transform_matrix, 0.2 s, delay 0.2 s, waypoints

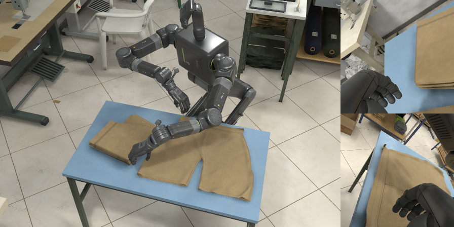R 303 125 108, -1 3 -100, -25 97 3, 42, tips 15 18 124, 21 75 125, 4 76 125, -13 76 122, -28 78 110. L 702 265 107, 0 -1 -100, -74 67 0, 43, tips 15 -18 124, 21 -76 126, 4 -76 125, -12 -76 122, -28 -78 109. Base. Camera 1363 1259 1565, -47 -54 -70, -75 66 -1
right matrix: -0.968 -0.251 -0.012 0.303 -0.252 0.967 0.028 0.125 0.004 0.030 -1.000 0.108; gripper: 0.042; thumb: 0.015 0.018 0.124; index: 0.021 0.075 0.125; middle: 0.004 0.076 0.125; ring: -0.013 0.076 0.122; little: -0.028 0.078 0.110
left matrix: -0.673 -0.740 0.000 0.702 -0.740 0.673 -0.005 0.265 0.004 -0.003 -1.000 0.107; gripper: 0.043; thumb: 0.015 -0.018 0.124; index: 0.021 -0.076 0.126; middle: 0.004 -0.076 0.125; ring: -0.012 -0.076 0.122; little: -0.028 -0.078 0.109
base: 0.000 0.000 0.000

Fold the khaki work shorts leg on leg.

right matrix: -0.896 -0.444 -0.028 0.300 -0.445 0.894 0.060 0.129 -0.002 0.067 -0.998 0.063; gripper: 0.043; middle: 0.004 0.077 0.125; ring: -0.013 0.076 0.121; little: -0.028 0.079 0.110
left matrix: -0.702 -0.712 0.001 0.707 -0.712 0.702 0.000 0.266 0.000 -0.001 -1.000 0.064; index: 0.021 -0.077 0.126; middle: 0.004 -0.075 0.126; little: -0.028 -0.079 0.109
